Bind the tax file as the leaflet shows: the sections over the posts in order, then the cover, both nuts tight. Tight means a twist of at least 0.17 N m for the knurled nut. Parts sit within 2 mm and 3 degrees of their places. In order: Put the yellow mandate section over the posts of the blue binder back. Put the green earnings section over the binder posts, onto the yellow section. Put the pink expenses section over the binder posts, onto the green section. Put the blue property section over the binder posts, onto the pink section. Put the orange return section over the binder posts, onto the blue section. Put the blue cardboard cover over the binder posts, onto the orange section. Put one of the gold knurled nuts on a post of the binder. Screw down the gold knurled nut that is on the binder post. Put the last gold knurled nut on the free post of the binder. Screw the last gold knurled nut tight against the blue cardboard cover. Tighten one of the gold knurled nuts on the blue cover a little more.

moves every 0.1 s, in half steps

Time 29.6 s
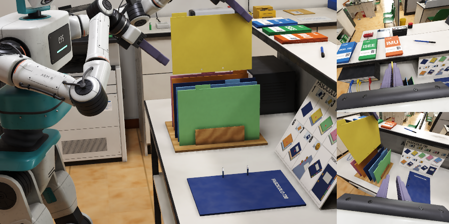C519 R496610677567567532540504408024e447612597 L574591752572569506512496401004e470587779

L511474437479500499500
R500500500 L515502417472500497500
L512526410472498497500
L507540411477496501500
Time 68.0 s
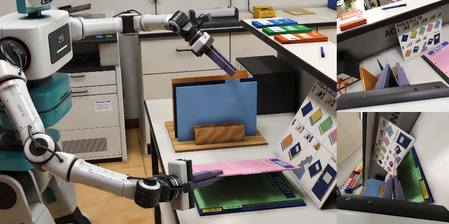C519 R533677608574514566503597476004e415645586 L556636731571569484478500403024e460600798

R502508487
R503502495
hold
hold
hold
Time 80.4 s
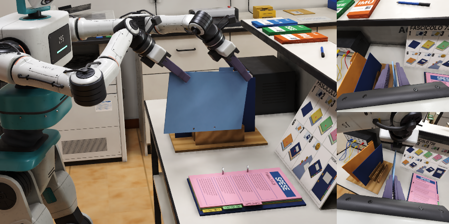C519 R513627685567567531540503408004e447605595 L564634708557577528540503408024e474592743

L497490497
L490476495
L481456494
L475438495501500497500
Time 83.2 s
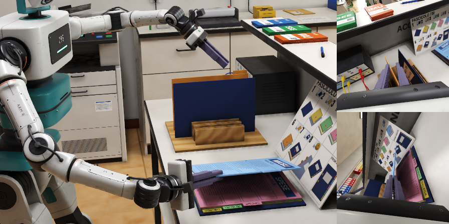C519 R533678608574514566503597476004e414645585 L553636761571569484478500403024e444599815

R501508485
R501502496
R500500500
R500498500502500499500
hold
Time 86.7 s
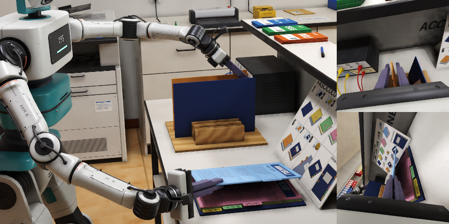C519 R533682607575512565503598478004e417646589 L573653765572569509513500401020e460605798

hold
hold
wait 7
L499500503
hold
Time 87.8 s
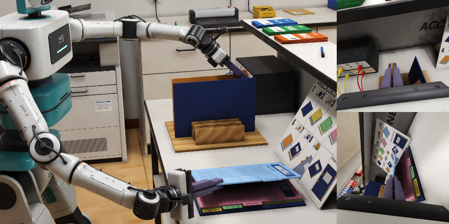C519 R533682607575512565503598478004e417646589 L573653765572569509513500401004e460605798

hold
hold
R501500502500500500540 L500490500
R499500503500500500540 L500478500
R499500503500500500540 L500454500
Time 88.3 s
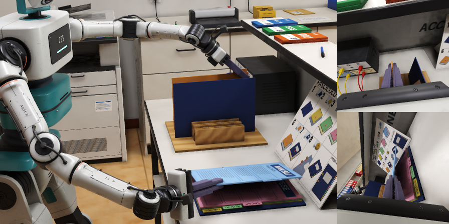C519 R533682607575512565503598478005e417646589 L573651765572569509513500401004e460604798

R498500501500500500540 L498432501
R499498498500500500540 L498410501
R499498496500500500535 L498400501
R498500488 L500394500
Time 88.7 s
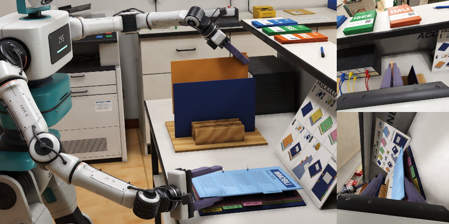C519 R533682607575513565503598478079e417646588 L572633766572569509513500401004e460598798

R497500478 L499392498
R498496463 L499390498
R498490448 L501392496498500501500
R490478451499502503500 L503398484494500500500
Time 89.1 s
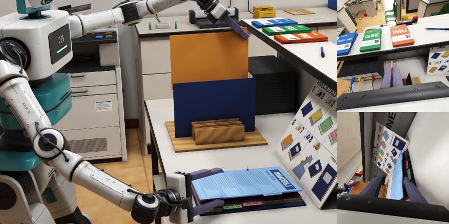C519 R532682599575512565503598478079e422642588 L572609765572569509512500401004e463588794

R484468463496504506500 L505410469489502497500
R477466482495504510500 L506434460487502498500
R474464504494506513500 L506458460487500498500
R473466515494508513500 L508470460487500498500
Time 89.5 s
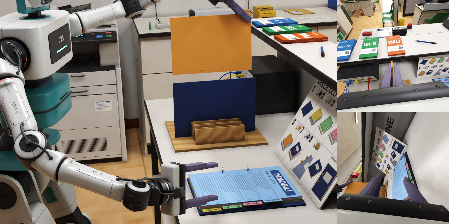C519 R528674595576520562495597474079e408641578 L574594757573568502511490401004e465581788

R466462519492508513460 L504482454489498499500
R458454526489508516460 L499500446492496503500
R451452535487510519460 L495518441495494504500
R450448548485506518500 L489544436500492506500
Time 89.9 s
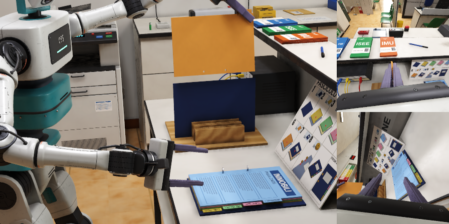C519 R519665600577535553480592467079e393628565 L574593746573569499514484402004e468580782

R454444557481500513500 L484566432505488509500e515508461
R464446562476494504464 L481576430508486510500
R474448568473488496500 L479576431510488511500
R479450572470482493500 L479578431510488511500
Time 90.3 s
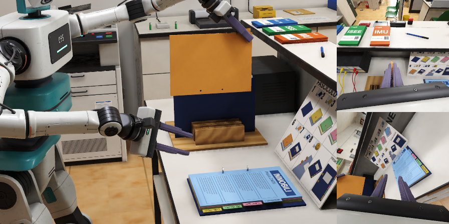C519 R510653614574547547479584450035e389612559 L570609730568573510524490403004e471583771

R482452573470480493500 L480578433508486510500
R485452575470480491500 L479576431508486510500
R485452575470480491500 L480574433510488511500
R484452573470482491500 L481564443509490510500
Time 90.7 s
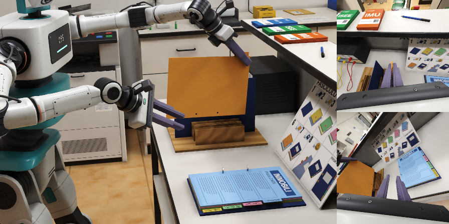C519 R507642630571554546493570429024e395611560 L566626715561576522535499406004e474588754

R483452571469482489500 L485550454506492506500
R484450573469480489500 L491532472502494506500
R484450573470480491500 L495516485
R484452573470480491500 L498504494
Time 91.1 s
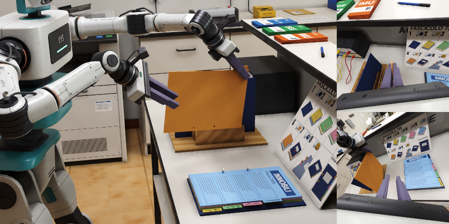C519 R503631646569559543509551415024e408612564 L564634708557577528540504408004e474591743

R484452573470480491500
R484452573470482491500 L497498499
R483450571468482492500
R483450571468480492500
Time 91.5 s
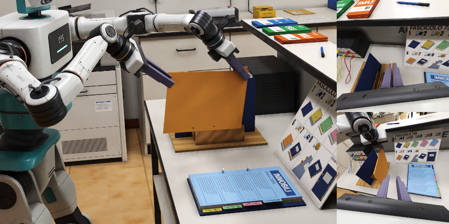C519 R499620662567564537525528407024e427607573 L564634708558577527539503408004e474591743

R485452570470480491500e576448559
R486460561474484492500e559446550
R488466548479488492500e545456546 Le500492500
R494476532488492496500
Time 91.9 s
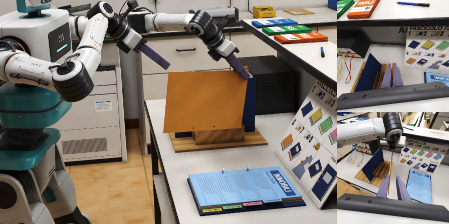C519 R496611675567567532537507408024e441596585 L564634708558577527539503408004e474590743

R497490516493494498500
R499496504
R499498503 L500498500501498502500
hold
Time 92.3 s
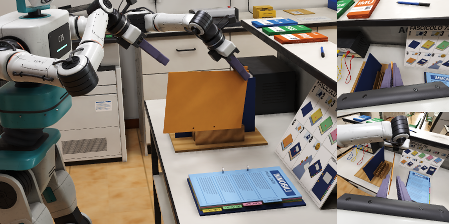C519 R496610677567567532540503408024e442595588 L564634708557577528540504408004e473590743

L497500499
hold
hold
hold
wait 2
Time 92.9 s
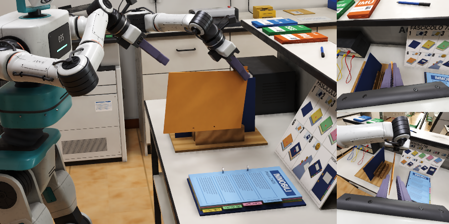C519 R496610677567567532540503408024e442595588 L564634708557577528540504408004e473590742

R505506503
R513514506
R525526513
R537536517
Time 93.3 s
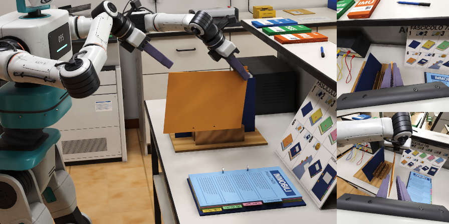C519 R500614679567567532540503408024e443597589 L564634708557577528540504408004e473590742

R545546521502500499500
R550550524
R545546521
R535536516
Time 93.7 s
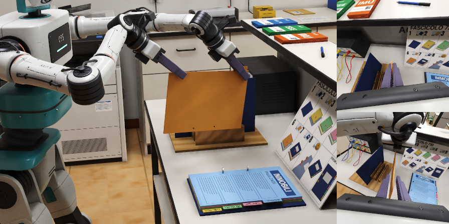C519 R510624684567567532540504408024e446603593 L564635708557577528540504408004e473590742

R522522510
R511512507
R505504503
hold
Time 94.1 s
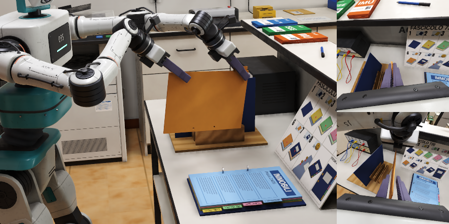C519 R513627685567567532540504408024e447605595 L564634708557577528540504408004e473590742

hold
R499500498500500500476
hold
hold
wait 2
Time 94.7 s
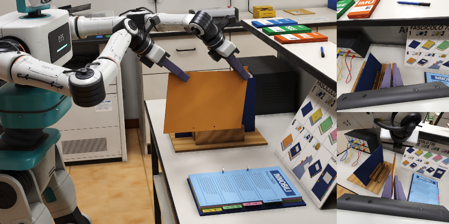C519 R513627685567567532540504408004e446605595 L564634708557577528540504408004e473590742

hold
L500500500500500500520
hold
hold
hold
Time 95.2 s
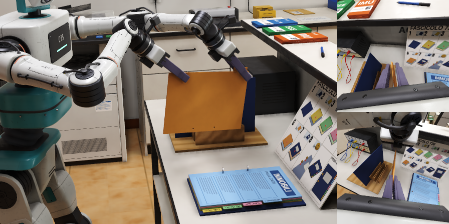C519 R513627685567567532540504408004e446605595 L564634708557577528540504408024e473590742

R501496502 L498498501
L495490497
L490476495
L482454491500502500500
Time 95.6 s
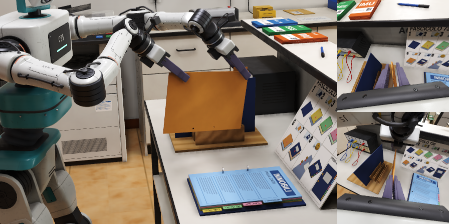C519 R513627685567567532540504408004e447605595 L563632707557577528540504408024e473589743

L477438493
L477428506499508498500
R501500497502500499500 L480430523499516496500
R505504490506502500500 L490456547498524494500
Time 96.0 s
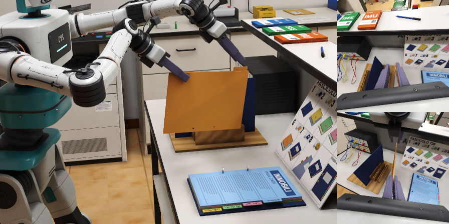C519 R513627685567567532540505408004e446605595 L558617709561576524534503406024e473582751

R510512480511502503500 L498488564498530494500e494516618
R517524463519504506500e467528458 L498522570498534494500e486538629
R527534447526506508500e453534446 L495546573498536494500
R532540437532506508500e444538445 L492556572498536494500
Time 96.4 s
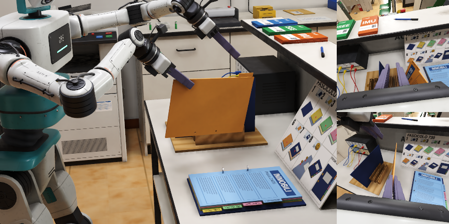C519 R517632677564565540537520409004e440611587 L558620724568573506509500400024e470589779

R533546432533508510500 L492562570500536494500
R533544428533508510500 L492558564501534496500
R531544429535508510500 L491550556499530496500
R529544427535510510500 L494534540499520496500
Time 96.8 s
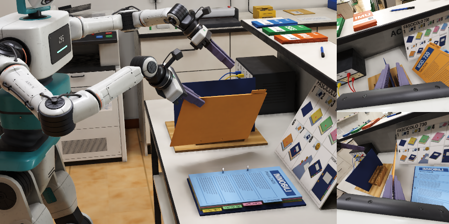C519 R524642662561558554530546417004e427619577 L555632738571569488483500401024e458598801

R524546427534510508500 L495522525499512498500
R517548425533512506500 L499510509
R514552420533514506500
R512552420533514506500
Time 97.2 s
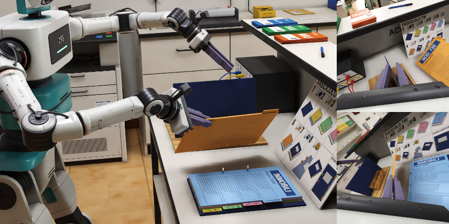C519 R528653645563545563520569430004e417626573 L555635741571569484478500403024e455599805

R510552421535514505500
R508550422535514503500
R508550422533514504500
R510552421533514506500
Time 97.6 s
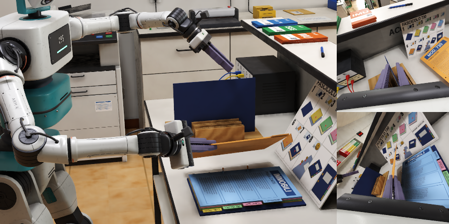C519 R530665627568530567511586449004e410638576 L555635741571569484478500402024e455599805

R510552423535514505500
R510548427533512504500
R508540436527510504500
R508528453520510504500
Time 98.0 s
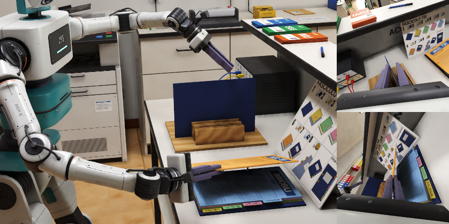C519 R532675611572516567505596471004e413645584 L555635741571569484478500402024e455599805

R505518471513508502500
R502508487506502500500
hold
hold
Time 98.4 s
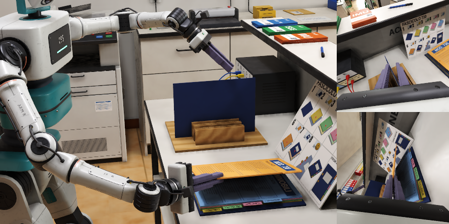C519 R533678607574514566503597477004e416645586 L555635741571569484478500402024e455599805

hold
hold
R500498500
hold
R500498500
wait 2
